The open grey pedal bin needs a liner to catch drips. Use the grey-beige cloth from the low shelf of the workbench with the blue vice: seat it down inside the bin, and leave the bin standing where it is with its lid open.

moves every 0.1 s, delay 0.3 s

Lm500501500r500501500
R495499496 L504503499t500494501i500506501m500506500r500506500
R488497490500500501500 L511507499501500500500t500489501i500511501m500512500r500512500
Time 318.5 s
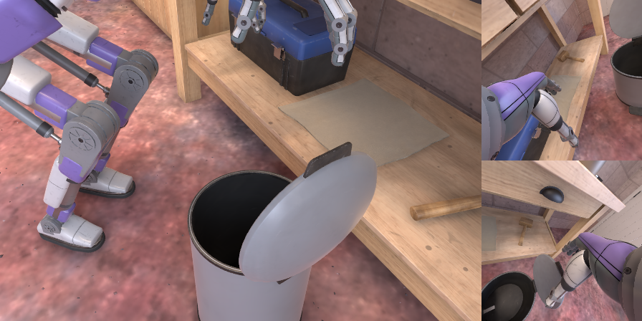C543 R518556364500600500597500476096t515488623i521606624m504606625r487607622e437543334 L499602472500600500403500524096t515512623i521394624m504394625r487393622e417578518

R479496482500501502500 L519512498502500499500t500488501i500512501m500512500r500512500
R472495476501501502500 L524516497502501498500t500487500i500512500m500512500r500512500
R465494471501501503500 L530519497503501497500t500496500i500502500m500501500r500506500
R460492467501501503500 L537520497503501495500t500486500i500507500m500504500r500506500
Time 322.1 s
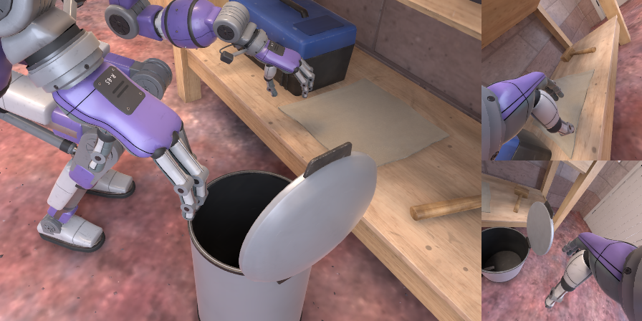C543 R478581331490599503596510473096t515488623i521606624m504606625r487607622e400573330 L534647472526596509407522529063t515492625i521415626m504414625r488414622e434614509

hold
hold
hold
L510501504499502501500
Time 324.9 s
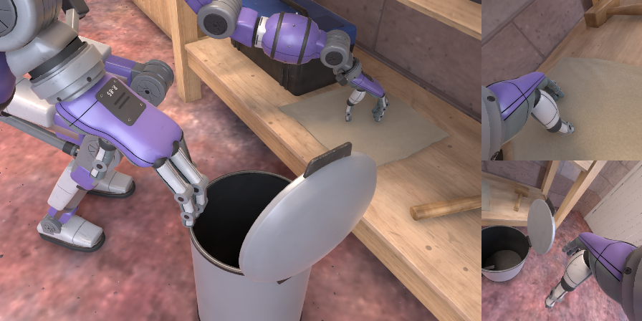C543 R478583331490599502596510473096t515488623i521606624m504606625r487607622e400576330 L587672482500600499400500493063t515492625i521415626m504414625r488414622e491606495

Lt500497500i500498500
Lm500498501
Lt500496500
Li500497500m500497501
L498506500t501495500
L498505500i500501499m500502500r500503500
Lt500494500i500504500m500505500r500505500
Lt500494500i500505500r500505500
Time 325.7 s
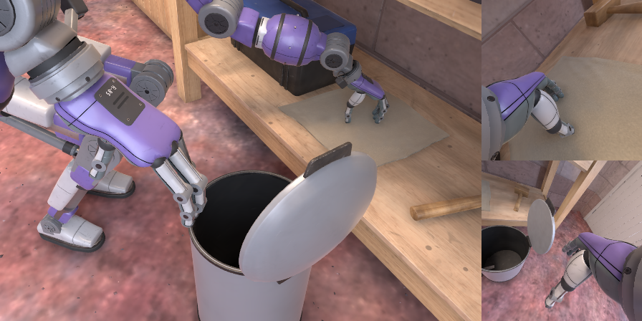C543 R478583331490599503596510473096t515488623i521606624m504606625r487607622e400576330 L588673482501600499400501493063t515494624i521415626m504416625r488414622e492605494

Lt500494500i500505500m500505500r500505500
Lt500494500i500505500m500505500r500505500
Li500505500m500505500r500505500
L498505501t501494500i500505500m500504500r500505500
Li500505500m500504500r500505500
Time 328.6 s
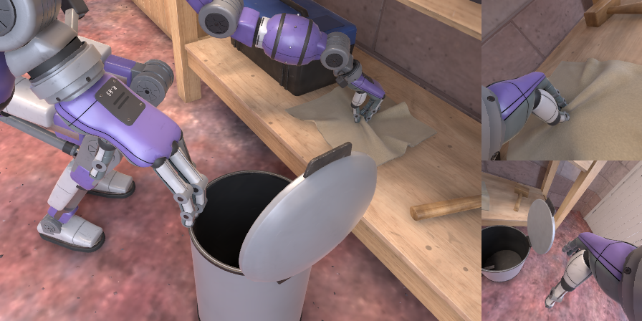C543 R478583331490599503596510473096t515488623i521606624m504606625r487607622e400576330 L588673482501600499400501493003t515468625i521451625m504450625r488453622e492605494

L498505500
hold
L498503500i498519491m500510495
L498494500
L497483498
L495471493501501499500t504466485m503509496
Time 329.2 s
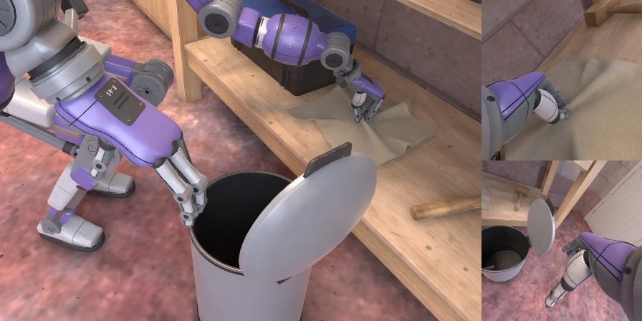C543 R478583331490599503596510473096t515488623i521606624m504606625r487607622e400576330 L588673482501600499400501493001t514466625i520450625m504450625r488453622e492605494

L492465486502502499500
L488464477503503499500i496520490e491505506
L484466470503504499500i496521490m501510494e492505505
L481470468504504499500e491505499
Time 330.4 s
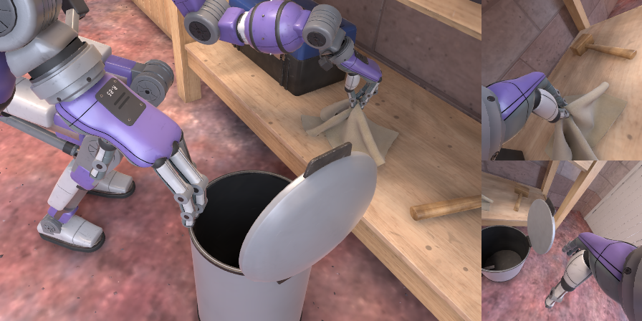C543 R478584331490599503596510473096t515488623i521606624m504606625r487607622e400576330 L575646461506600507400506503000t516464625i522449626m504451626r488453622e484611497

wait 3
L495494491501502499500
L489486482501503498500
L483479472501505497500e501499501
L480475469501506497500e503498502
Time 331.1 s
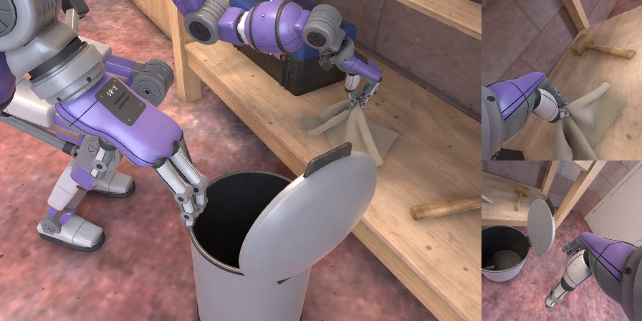C543 R478583331490599503596510473096t515488623i521606624m504606625r487607622e400576330 L575646461506600507400506503000t516464625i522449626m504451626r488453622e484611496

L478471465501507497500e503498496
L476468462500507497500t503467484e507496495
L476465462500507497500e511494494
L476463464500507498500e517490495
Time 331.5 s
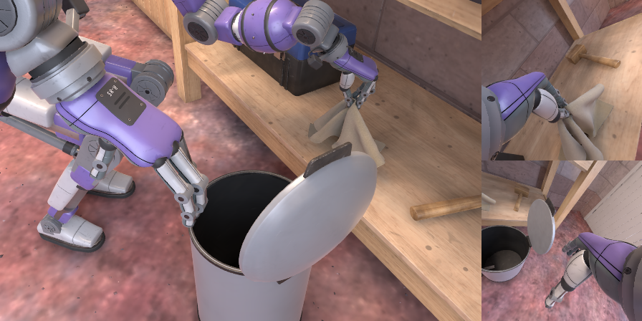C543 R478583331490599502596510473096t515488623i521606624m504606625r487607622e400576330 L569638451510599509401510509000t516464625i522449626m504451626r488453622e484611496

L476461465499508499500e519488491
L478461468499508500500e522485492
L477461468498509501500e525481491
L477459468498510501500e527478489
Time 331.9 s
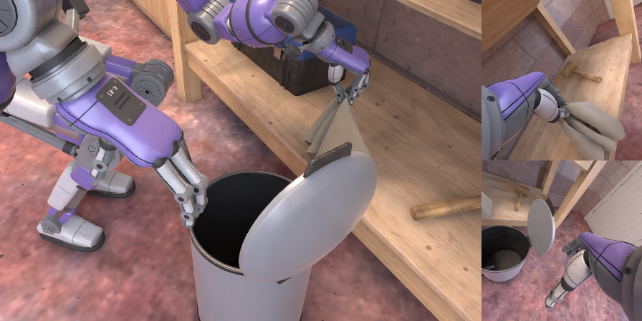C543 R478584331490599503596510473096t515488623i521606624m504606625r487607622e400576330 L560624435516598507403514519000t516464625i522449626m504451626r488453622e488608494

L476461468497510502500e529474488
L475463466497510503500e530470488
L473467465497511504500e530466488
L470472463497512504500e526465486
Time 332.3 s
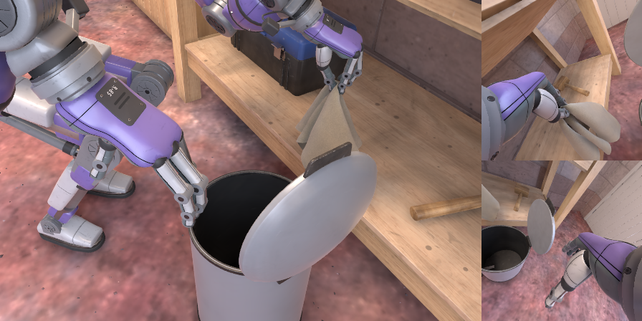C543 R478583331490599502596510473096t515488623i521606624m504606625r487607622e400576330 L550608422517599503406515531000t516464625i522449626m504451626r488453622e498601490

L468481462497512505500e521467484
L465489459497512506500e518469482
L466503460498512507500e512476482
L467514461499511508500e502489479
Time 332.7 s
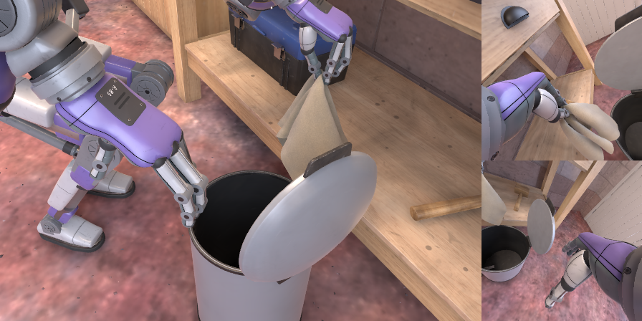C543 R478583331490599502596510473096t515488623i521606624m504606625r487607622e400576330 L539594407513599497411513544000t517464625i522449626m504451625r488453622e509588484

L470526464500509508500e492505478
L474535468501508508500e487514480
L480543474501507508500e486517485
L485547478502505507500e486517490
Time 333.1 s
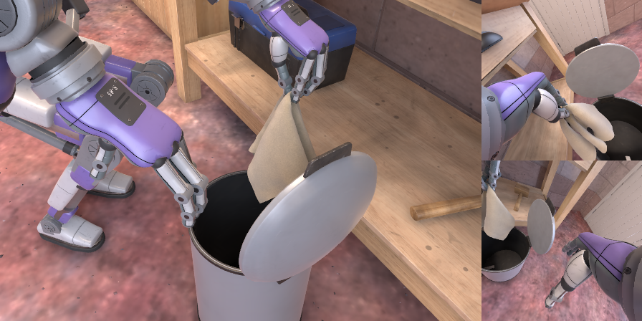C543 R478583331490599502596510473096t515488623i521606624m504606625r487607622e400576330 L524594391503600494419506558000t517464625i522449626m504452625r488453622e514579476

L490552483503504507500e485517492
L494554488503503506500e485517494
L497556492503501506500e490511496
L499557494503500506500e498501496
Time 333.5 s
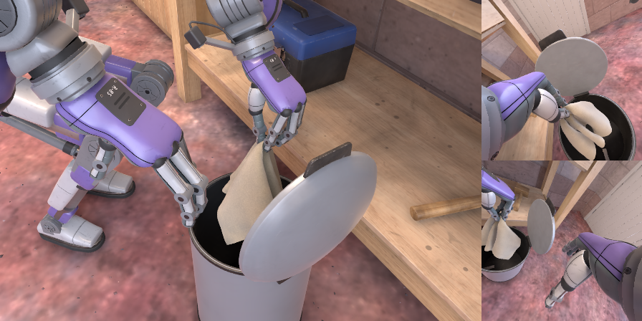C543 R478584331490599502596510473096t515488623i521606624m504606625r487607622e400576330 L515611379492600497425496565000t517464625i522449626m504452625r488453622e508585469

L501556495503499505500e503493493
L502556497503498505500e499496490
L503556499503497505500e490506488
L502556500503497504500e483513487
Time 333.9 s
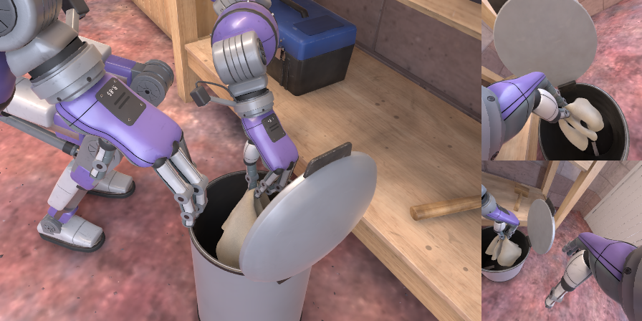C543 R478583331490599502596510473096t515488623i521606624m504606625r487607622e400576330 L512634375483599502427486567000t517464625i522449626m504452625r488453622e505588466

L501555501502496503500e479515486
L500555502501495503500e477515485
L500549504501494502500e478513486
L499545505500494501500e478511486
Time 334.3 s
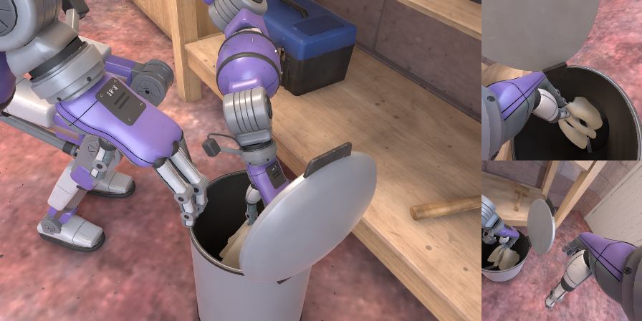C543 R478584331490599502596510473096t515488623i521606624m504606625r487607622e400576330 L513657374476597507426477564000t517464625i522449626m504452625r488453622e501590461

L499538505500495501500e479508485
L499532505500496500500e481505485
L499525504500496500500
L499518503499497500500t502467485i497521490m500509496
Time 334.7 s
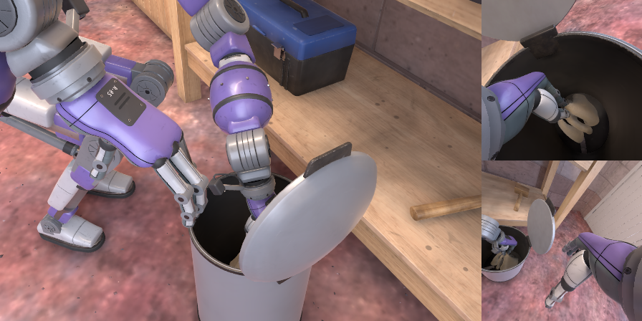C543 R478584331490599502596510473096t515488623i521606624m504606625r487607622e400576330 L512677376472596506422474557000t517464625i522449626m504452625r488453622e492595455

L499510501499498500500t501476490i498512495m500502498r499495500
Lt499495497i499495500m501490500r500490500
L500500500t499508500i500486500m500485501r499483500
Lt499511500i500485500m501484501r500487500
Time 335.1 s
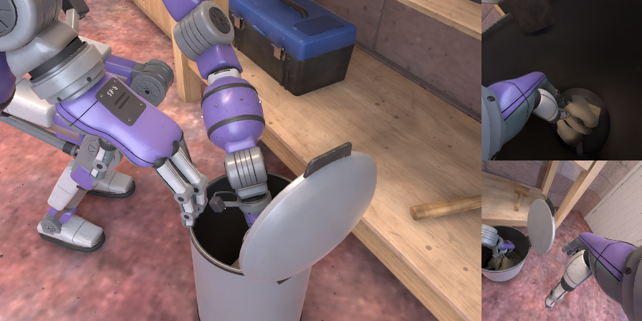C543 R478584331490599502596510473096t515488623i521606624m504606625r487607622e400576330 L512688377471596504420473553000t516464625i522449626m503452625r488453622e485596449

Lt499512500i500486498m501486500r501492500
Lt500505500i500495499m501494500r501495500
hold
hold
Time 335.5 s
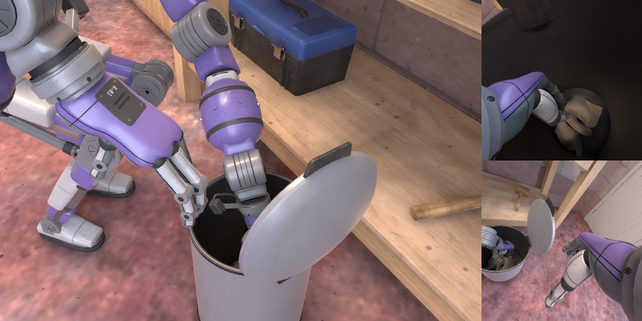C543 R478583331490599502596510473096t515488623i521606624m504606625r487607622e400576330 L512689377471596504419473553017t515469624i521437626m503438625r487437622e484596448

Lt500499500i500501500m500501500
hold
hold
L501490498501501500500t500502500i500499500m500498500r500498500
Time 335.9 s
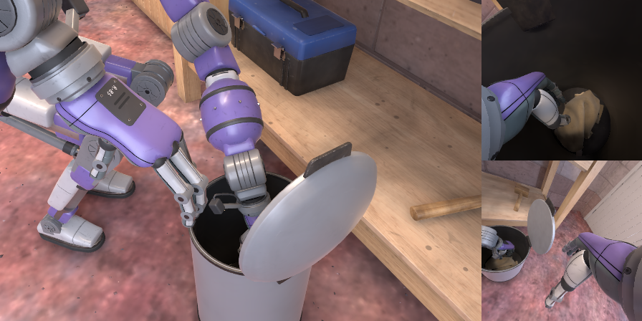C543 R478584331490599503596510473096t515488623i521606624m504606625r487607622e400576330 L512689377471596504419473553028t515474624i521432625m504432625r488433622e484596449

L502479495503501500500t500508500i500493500m500493500r500492500
L503468493504502500500t500513500i500487500m500487500r500489500
L502461493505503500500t500515500i500484500m500485500r500488500
L499452494506503499500t500511500r500489500
L495446495506502498500e522484506
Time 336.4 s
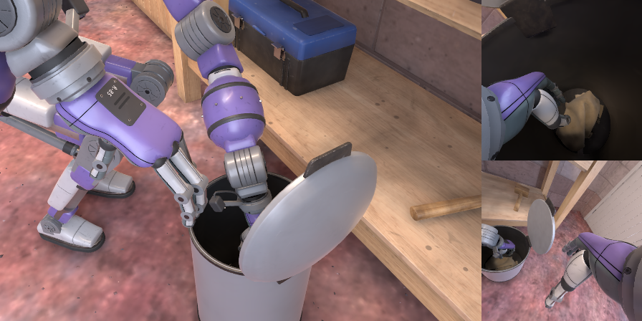C543 R478584331490599503596510473096t515488623i521606624m504606625r487607622e400576330 L512685376471596506420473553032t515476624i521430625m504430625r488429622e487596450

L493445497505502498500e521482504
L492444497505502498500e518481501
L492444496504501497500e515480497
L493443495503501497500e513479495
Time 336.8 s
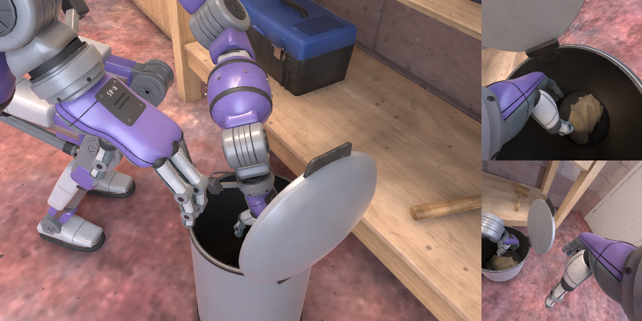C543 R478584331490599503596510473096t515488623i521606624m504606625r487607622e400576330 L512666374473595514421470554061t515491624i521415625m504415625r488415622e495591453

L495448495502501497500e514474493
L497453494502501497500e514469491
L498459494501500498500e510474492
L498464495500500499500e508476493
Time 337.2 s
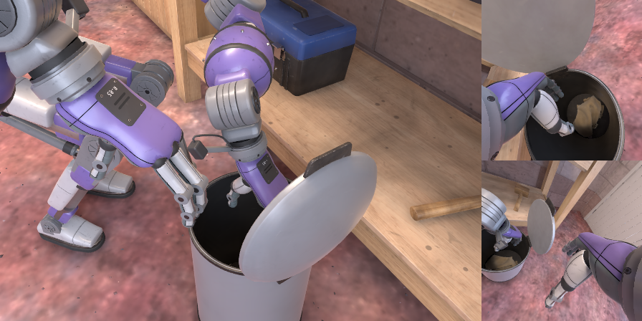C543 R478583331490599503596510473096t515488623i521606624m504606625r487607622e400576330 L509643373478596519421471553062t515492624i521414625m504415625r488414622e502583453

L499472496500500499500e508476495
L499478497
L500487498500500499500
hold
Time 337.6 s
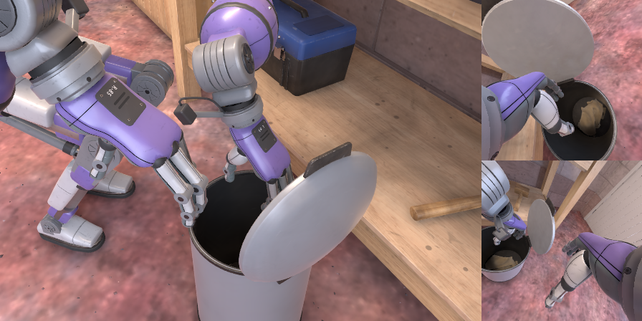C543 R478583331490599503596510473096t515488623i521606624m504606625r487607622e400576330 L508625371482596520420474554062t515492624i521414625m504415625r488414622e506572450

L500500500
hold
hold
hold
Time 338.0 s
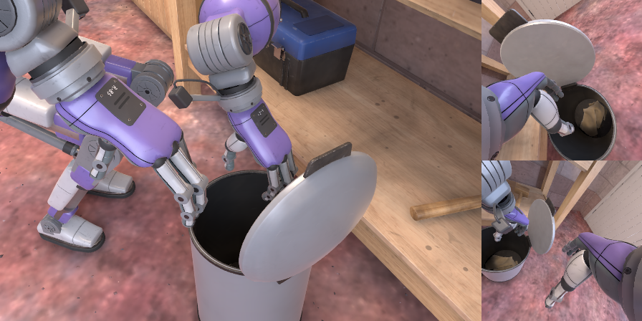C543 R478584331490599503596510473096t515488623i521606624m504606625r487607622e400576330 L508619370483597520419475554062t515492624i521414625m504415625r488414622e508567449

hold
hold
hold
hold
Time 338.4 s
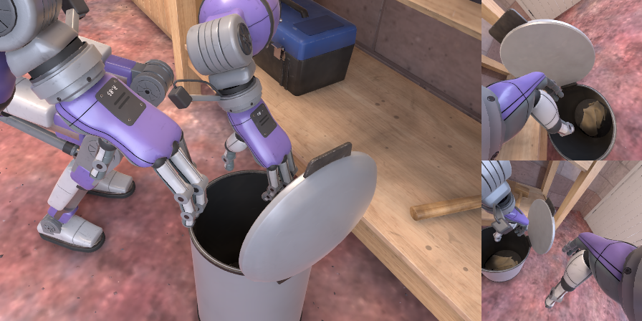C543 R478583331490599503596510473096t515488623i521606624m504606625r487607622e400576330 L508619370483597520419475554062t515492624i521414625m504415625r488414622e508567449

hold
hold
hold
hold
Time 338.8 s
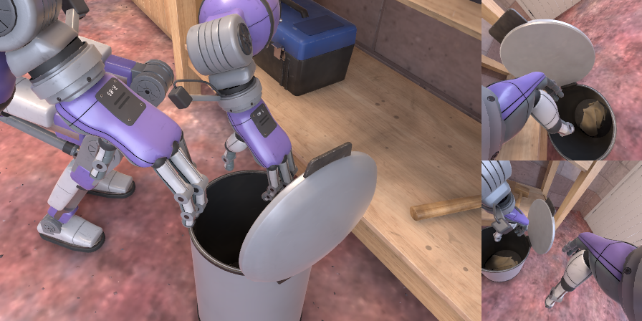C543 R478583331490599503596510473096t515488623i521606624m504606625r487607622e400576330 L508619370483597520419475554062t515492624i521414625m504415625r488414622e508567449

done
